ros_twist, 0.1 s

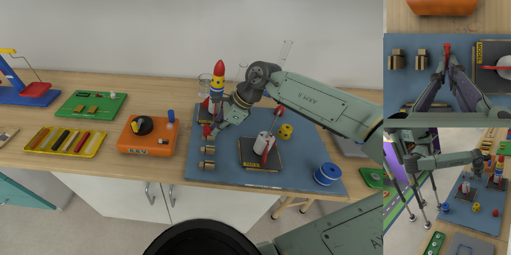R 659 -11 66, -2 42 -91, 100 4 0, 4. Base. Camera 234 11 538, 67 10 -74, 14 -99 0

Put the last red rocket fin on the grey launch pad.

twist: {linear: {x: 0.000, y: 0.000, z: 0.049}, angular: {x: 0.00, y: 0.00, z: 0.00}}
gripper: {position: 0.000}
cmd_vel: {linear: {x: 0.000, y: 0.000}, angular: {z: 0.00}}
